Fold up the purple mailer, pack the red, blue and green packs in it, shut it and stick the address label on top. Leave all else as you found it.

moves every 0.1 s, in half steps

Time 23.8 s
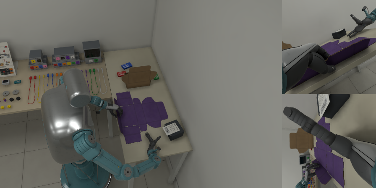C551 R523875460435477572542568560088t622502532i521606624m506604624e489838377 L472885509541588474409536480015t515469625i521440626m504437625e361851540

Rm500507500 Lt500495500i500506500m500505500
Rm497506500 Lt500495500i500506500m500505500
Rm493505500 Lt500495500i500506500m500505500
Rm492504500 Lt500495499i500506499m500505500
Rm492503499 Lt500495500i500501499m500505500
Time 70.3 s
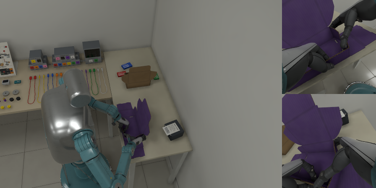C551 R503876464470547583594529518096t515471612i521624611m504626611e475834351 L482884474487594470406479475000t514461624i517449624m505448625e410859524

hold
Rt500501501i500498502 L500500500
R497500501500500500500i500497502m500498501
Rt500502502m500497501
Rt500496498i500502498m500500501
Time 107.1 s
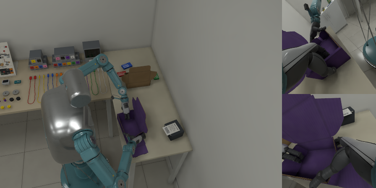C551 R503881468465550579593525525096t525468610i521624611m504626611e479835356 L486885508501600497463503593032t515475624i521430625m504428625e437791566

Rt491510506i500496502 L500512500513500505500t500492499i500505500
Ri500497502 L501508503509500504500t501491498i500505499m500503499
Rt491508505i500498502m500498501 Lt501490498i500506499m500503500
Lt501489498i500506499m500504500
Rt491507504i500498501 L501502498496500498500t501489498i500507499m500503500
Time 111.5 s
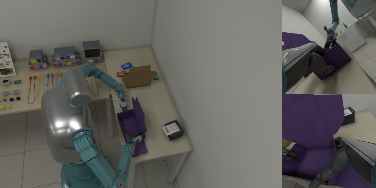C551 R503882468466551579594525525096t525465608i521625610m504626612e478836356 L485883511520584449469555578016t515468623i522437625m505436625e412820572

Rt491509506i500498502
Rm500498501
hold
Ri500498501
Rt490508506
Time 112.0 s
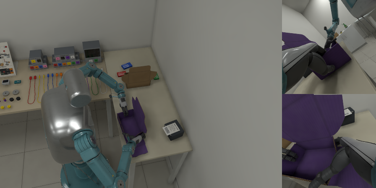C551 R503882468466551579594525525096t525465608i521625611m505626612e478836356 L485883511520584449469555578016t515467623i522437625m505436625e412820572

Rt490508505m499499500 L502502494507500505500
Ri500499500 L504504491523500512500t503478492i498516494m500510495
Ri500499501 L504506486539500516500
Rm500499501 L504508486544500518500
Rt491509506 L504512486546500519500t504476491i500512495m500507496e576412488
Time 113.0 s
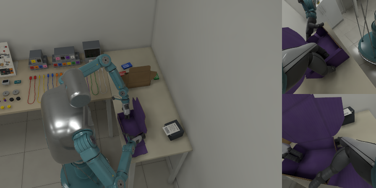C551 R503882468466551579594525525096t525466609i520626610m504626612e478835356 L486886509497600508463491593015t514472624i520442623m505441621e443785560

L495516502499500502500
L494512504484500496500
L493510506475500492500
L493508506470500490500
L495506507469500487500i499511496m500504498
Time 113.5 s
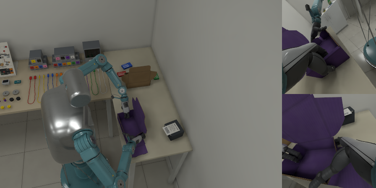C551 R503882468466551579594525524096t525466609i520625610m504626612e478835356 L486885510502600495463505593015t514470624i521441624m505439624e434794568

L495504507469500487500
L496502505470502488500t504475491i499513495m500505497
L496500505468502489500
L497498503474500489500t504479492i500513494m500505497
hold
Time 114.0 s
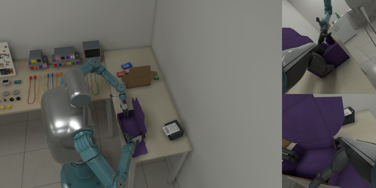C551 R503882468466551579594525525096t525466609i521625610m504626612e478835356 L485885511513594469465533588008t515465623i521443623m504441623e419810573

hold
hold
Lt503479492i499512496m500505499
Rt491506504
Li499512495
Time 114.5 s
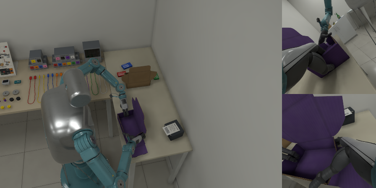C551 R503882468466551579594525525096t524466609i521625611m504625612e478835356 L485885511513594469465534587005t514464623i520445623m504443623e418811574

hold
Ri500499500
hold
Rt491506504 L502502496503502503500
L502502496507502503500
Rt491507505i500499501 L503502497509502504500
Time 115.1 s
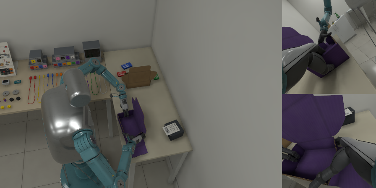C551 R503882468466551579594525525096t525465609i521625610m504625612e478835356 L485885511511595471465531588005t514464623i520445623m504443623e420810573

R500512500 L503502497509504504500
R500500500498498499500 L503504497511504505500
R499486502497494503500 L503504497509502504500
R501474503498492506500 L503502499506500502500
R503470499499490508500
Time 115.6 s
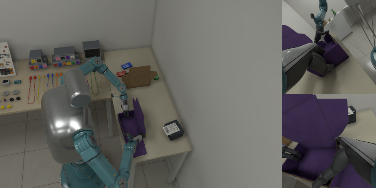C551 R503880468462551577592528527096t518469612i521625610m504625612e482832356 L486885511508597478466523591004t514463623i520444623m504443623e424806572

R510478480503490508500 Li500515494m500508497
R521488461508492508500t499496497i500501500m500501500
R525494454510496508500
R521496459510496508500
R517498464508496506500
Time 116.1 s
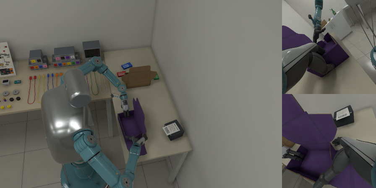C551 R506875461453544577588534534096t515468611i521625611m504626612e488818351 L486885511508597479466523591004t514463623i521445624m504443623e424806572

R519498458510504502500e533426499
R516498450511510500500e518438492
R511500448511510500500
R503500467508506501500
R499502487
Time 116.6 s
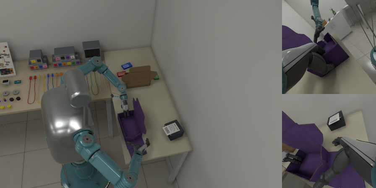C551 R510874449457536583589531533096t515468610i521625611m504626612e492805349 L486885511508597479466523591004t514463623i521445624m504443623e424806572

R498502499500500500500
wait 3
Lt503479493i499515493m501507496
hold
L500504500
hold
L498504499
hold
hold
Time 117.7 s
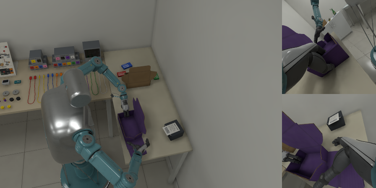C551 R510874449457536583589531533096t515468610i521625611m504626612e492805349 L486885511508597479466523591004t514463624i521445624m504443623e424806572

Rt500501501i500499501
Rt500504504i500495505m500498502
Rt502510508i500491508m500492507
Rt500515510i500485511m500485511
Rt501516509i500484509m500488509
Rt502511506m500488507
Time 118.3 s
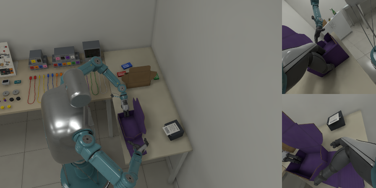C551 R510874449457536583589531533096t516481621i521612622m504614622e492805349 L486885511508597479466523591004t514463624i521445624m504443623e424806572

Rt500506502m500492503
hold
hold
R505502483500512494500t499505501i500490501m500495500 Li499516492m501508496
R511502463500524485500t499510501i500485501m500490500e454522459
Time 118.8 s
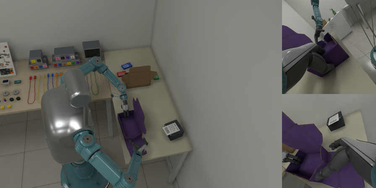C551 R510874449458536583590530532096t516488623i521606624m504606625e490807348 L486885511508597479466523591004t515463624i521445624m504443623e424805572

R513506447500532480500t499515501i500485501m500487500
R519508445498538478500t500515500i500487500m500487500
R520512441497542475500t500513500i500487500m500488500
R519512439497544475500t500514500i500488500m500488500
R519510439498542473500t500507500i500495500m500488500
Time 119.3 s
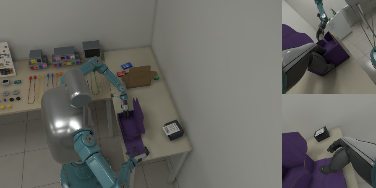C551 R516877434498542591599510497059t515509624i521580625m504586625e482808340 L486885511508597479466523591004t515464624i524445623m505443623e424805572

R519510439498542473500t500505500i500496500m500494500
R521510439500544474500t500503500m500495500
R520510441500544474500t500504500m500497500
R517508449498538478500t500501500m500499500
R510504470499522487500t500506500i500495500m500498500
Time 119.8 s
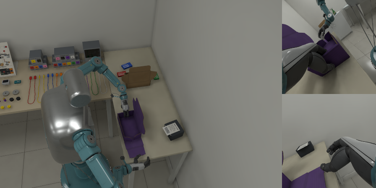C551 R523879418540538583591488461046t515516624i521577625m504577625e479814341 L486885511508597479466523591004t515464624i524445623m505443623e424805572

Rt500501500i501500500
R502500501501502498500t500504500i500498500
Rt500499500i500502500
Lt503480492i496517492
hold
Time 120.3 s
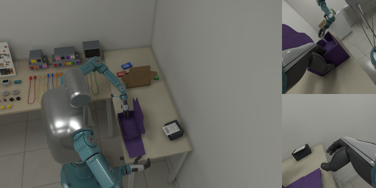C551 R523879417545537581589486458042t515518624i521575625m504576625e479815341 L486885511508597479466523591004t515464624i524445623m505443623e424805572

hold
L497504501497502501500
L497506503494502500500
R496512498 L496506505491500496500
R492528494500502500500 L498504506489500495500
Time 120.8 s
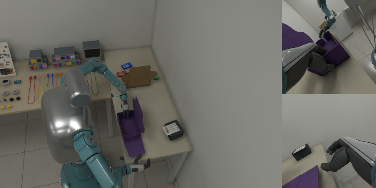C551 R523880417544537582589486458044t515517624i521576625m504576625e479816342 L486885511509596475466526590004t516464624i525446623m505444623e422807573

R490540494e508524518 L498504506488500497500t502479492i494517491
R490542494500504500500 L498504504490500498500
R493530497 L498504504493500497500
R494514498 L499504502
hold
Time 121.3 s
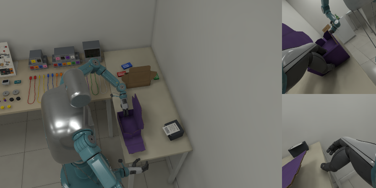C551 R521888416546537581589486456044t515517624i521576625m504576625e480821345 L485885512511594469467533588004t516464624i524446623m505444623e419811573

hold
R495500517
R489500537
R486502548 L501504498506500502500
R485502546 L502504496511502505500
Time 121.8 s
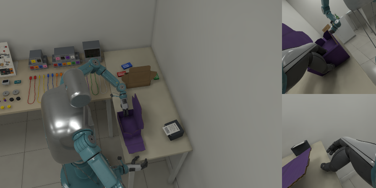C551 R519888421546537580589486456044t515517624i521576625m504576625e481824348 L485885512511595470467532589004t516464624i524446623m505444623e420811573

R490500528 L502504494514502504500
L500504494514500504500
R499500502 L500504494514500504500
L502506496513500505500
L502506496509500504500
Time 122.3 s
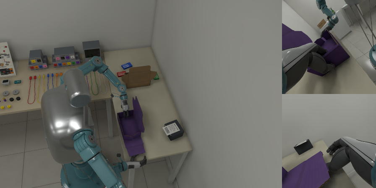C551 R518888425546537580589486456044t515517624i521576625m504576625e481826350 L486885511507598481466520592004t516465624i524447623m505444622e425804572

hold
hold
Lt503483494i496514493m500505498
Lt501494498i498504498m500502499
Lt500501500i501500500m500499500
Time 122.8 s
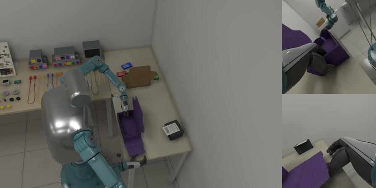C551 R518888425546537581589486456044t515517624i521576625m504576625e481826350 L486885511506598483466518592004t516465624i521446623m505444622e426803572

Li502499500
L500504500t500502500i501498500m500498500
Lt500502500i501498500m500497500
Lt500506500i501493501m500493501
Lt500512500i500484502m500486502
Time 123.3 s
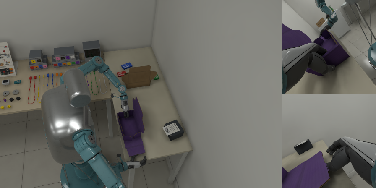C551 R518888425546537581589486456044t515517624i521576625m504576625e481826349 L486886511506598483466518592012t515469624i524443624m505440623e426803572

Lt500515500i500480502m499484502
Lt500517500i499479501m499483502
Lt500518500i498481500m499482501
Lt500519500i498481500m499480501
Lt500516500i498483500m500479500
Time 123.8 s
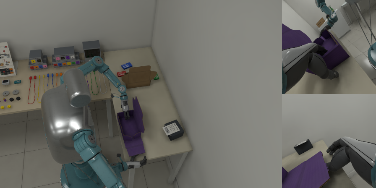C551 R518888425546537581589486456044t515517624i521576625m504576625e481826349 L486886511506598483466518592066t515494625i522412626m504413626e426803572

Lt500512500m500487500
hold
hold
hold
hold
L500496500498502499500
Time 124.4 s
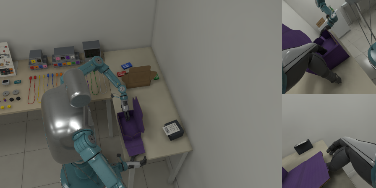C551 R518888425546537581589486456044t515517624i521576625m504576625e481826350 L486886511506598483466518592090t515506625i521401626m504401626e426803572

L499478502493508497500
L497456503489512495500
L495440502492508494500
L496432498
L499434491502500496500
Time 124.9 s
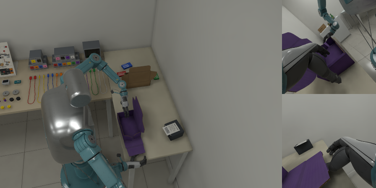C551 R518888425546537581589486456044t515517624i521576625m504576625e481826350 L485872511509597477472524593090t515506625i521401626m504401626e422800575

L504442480502500496500
L511462459499500497500
L517480438
L523492423497500497500
L526496417
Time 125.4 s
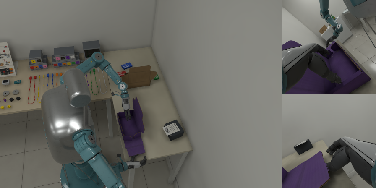C551 R518888425546537581589486456044t515517624i521576625m504576625e481826350 L489865497512596477473526593090t515506625i521401626m504401626e428793572

L525500413497500497500
L526500411497498497500
L526500411497498497500
L526500416
L524506421497500497500
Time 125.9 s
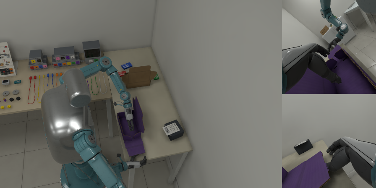C551 R518888425546537581589486456044t515517624i521576625m504576625e481826350 L496865474514596475473528592090t515506625i521401626m504401626e444792559

L521514429
L517524442
L514532456
L508540471
L504546486
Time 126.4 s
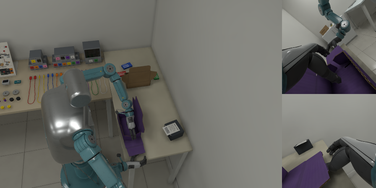C551 R518888425546537581589486456044t515517624i521576625m504576625e481826350 L500873462515595474473529592090t515506625i521401626m504401626e452797548

L502548496
L500548500
L500540500
L500530500
L500524500
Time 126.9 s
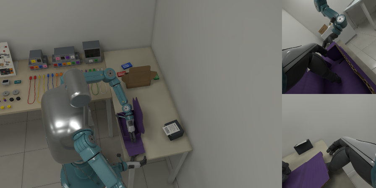C551 R518888425546537581589486456044t515517624i521576625m504576625e481826349 L500883462515595474473529592090t515505625i521401626m504401626e452807546

L500522500
L500514500
L499512502
hold
hold
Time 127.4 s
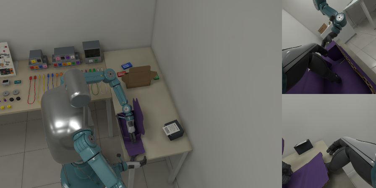C551 R518888425546537581589486456044t515517624i521576625m504576625e481826350 L500884461515596475473528592089t516505625i521401626m504401626e452807545

R502500501
L497510503496500498500t499495500i500505500m500505500
L497510507493500497500t499490500i500511500m500510500
Rt500499501 L496510509490500498500t500489500i500511500m500511500
L496512509490500498500t499488500i500511500m500511500
L497512507490500498500t500487500i500511500m500512500
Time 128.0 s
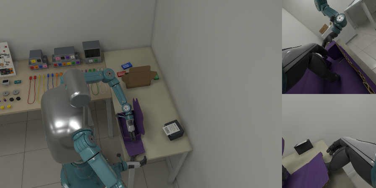C551 R518888425546537581589486456045t515517625i521576625m504576625e481826350 L500884464515595473472531591072t516499624i521413626m504412626e450810547

Rt501500500 L496512505491502496500t499487500i500498500m500511500
Rt501501500 L496512505491502496500t500487500m500505500
L496510505490500498500t500496500i500504499m500501499
L498510506490500498500t501487499i500516498m500504498
Rt501501499 L498508506491500496500t502479497i499524497m500508498
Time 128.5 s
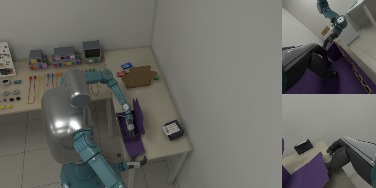C551 R518888425546537581589486456044t515517625i521576625m504576625e481826350 L499885465517593468473535590052t515486624i521417625m504421625e445816550

L495508507493500497500t502478496i499518497m500508498
L497504507492500499500t501484497i500510499m500506500
R495492507504500506500t500499500 L498500506492500499500t499513502i501489502m500496501
R486478518508502516500 L498500506494500498500t498518504i501486503m500494502
R482472523509502519500 L498500506
